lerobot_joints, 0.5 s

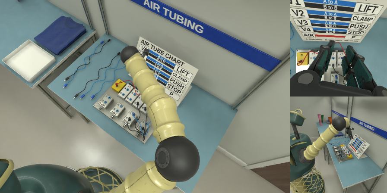R joints 147 25 39 102 114 66 81, 781 -170 313, 33 -20 -92, -48 -88 2, 30. Torso joints 580. Base. Camera 255 -377 1191, 40 17 -90, 38 -93 0
{"j1.pos": 147.1, "j2.pos": 25.5, "j3.pos": 39.4, "j4.pos": 101.7, "j5.pos": 114.5, "j6.pos": 65.7, "j7.pos": 81.1, "grip.pos": 26, "t1.pos": 579.8, "forward.pos": 0.0, "left.pos": 0.0, "turn_left.pos": 0.0}

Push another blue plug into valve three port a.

{"j1.pos": 147.7, "j2.pos": 24.3, "j3.pos": 36.0, "j4.pos": 103.2, "j5.pos": 111.9, "j6.pos": 63.9, "j7.pos": 90.8, "grip.pos": 26, "t1.pos": 579.8, "forward.pos": 0.0, "left.pos": 0.1, "turn_left.pos": 0.0}
